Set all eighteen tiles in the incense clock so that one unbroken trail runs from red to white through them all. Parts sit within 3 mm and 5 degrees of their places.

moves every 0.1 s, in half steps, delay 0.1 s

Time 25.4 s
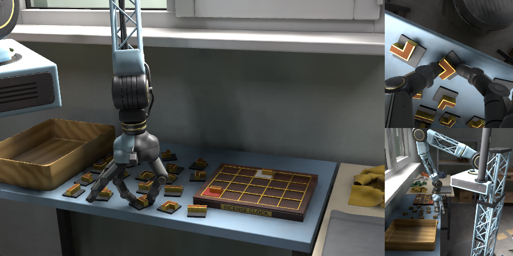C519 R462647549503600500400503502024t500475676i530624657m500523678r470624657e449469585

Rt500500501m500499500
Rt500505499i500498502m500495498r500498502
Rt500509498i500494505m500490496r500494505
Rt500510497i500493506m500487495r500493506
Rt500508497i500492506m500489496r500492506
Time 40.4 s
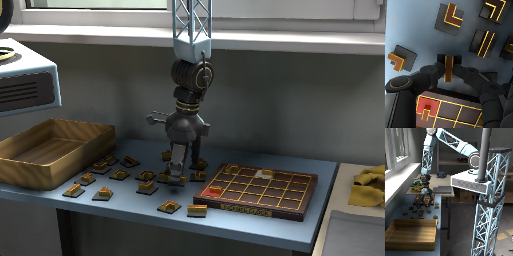C519 R487639569483598501517502599010t500482676i530607670m500515677r470607670e491458544

R625478516502514501500i500493504m500490496r500493504
R633494495503514499500t500508497m500489495
R632502480504514498500t500508497i500497501m500487495r500497501
R631504475505512499500t500509497i500498501r500498501
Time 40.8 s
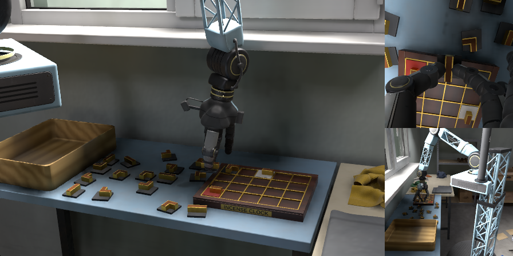C519 R511634573483598503526501597009t500482676i530600674m500515677r470600674e498459534

R614504476503510499500i500498501m500487495r500498501
R593504480503510499500i500497501r500497501
R563502488
R542502492501504498500
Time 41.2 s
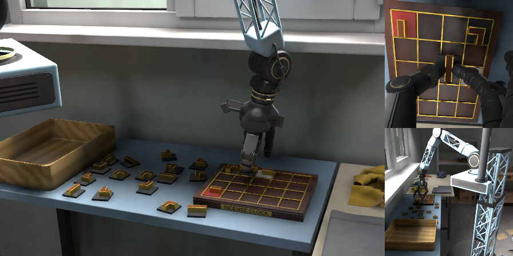C519 R536635568483598507534499594009t500483676i530598675m500515677r470598675e506466524

R518500497i500498501r500498501
R504500500
R500500500501500498500
R500500500
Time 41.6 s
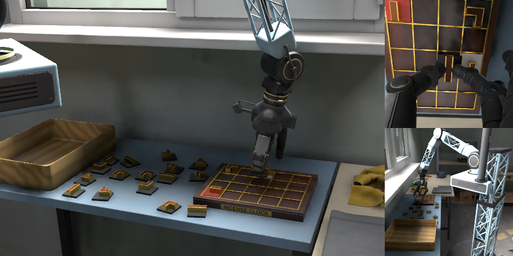C519 R541635567484598508536499593009t500483676i530595676m500515677r470595676e508468522

hold
hold
hold
R498508499498500499500
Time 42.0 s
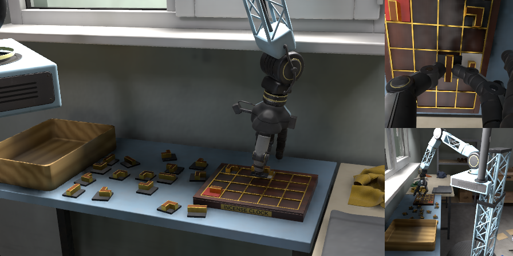C519 R541635567484598508536498593009t500483676i530594677m500515677r470594677e508468522

R498516499
R497522501498500499500
R498524499498500499500
R498520499
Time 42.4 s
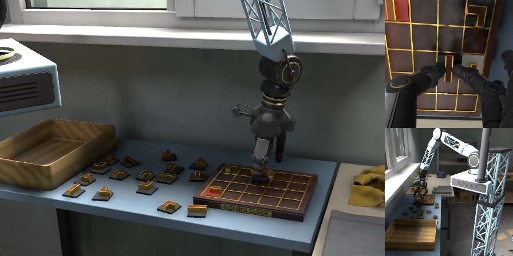C519 R541638567485599507536499593009t500483676i530594677m500515677r470594677e508470524

R500514500
R502508501t500508497m500489496
R500506500t500505498m500493498
Rt500502499m500498499
